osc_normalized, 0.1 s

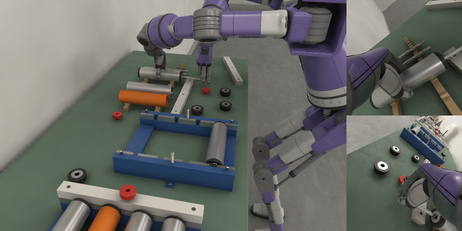R 402 0 838, 0 0 -100, -3 100 0, 5, tips 15 35 124, 25 55 126, 6 55 125, -10 41 58. L 606 -5 845, -1 0 -100, 1 100 0, 42, tips 15 -16 125, 21 -73 125, 4 -73 125, -12 -74 121. Base. Camera 299 1169 1345, 18 -84 -51, -98 -21 1

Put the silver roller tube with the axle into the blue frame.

[0.055, 0.002, 0.006, 0.000, 0.000, 0.000, 1.00, 0.000, 0.000, 0.000, 0.000, 0.000, 0.000, 0.000, 0.000, 0.000, 0.000, 0.000, 0.000, 0.000, 0.000, 0.000, 0.000, 0.000, 0.000, 0.44, 0.000, 0.000, 0.000, 0.000, 0.000, 0.000, 0.000, 0.000, 0.000, 0.000, 0.000, 0.000, 0.000, 0.000, 0.000]
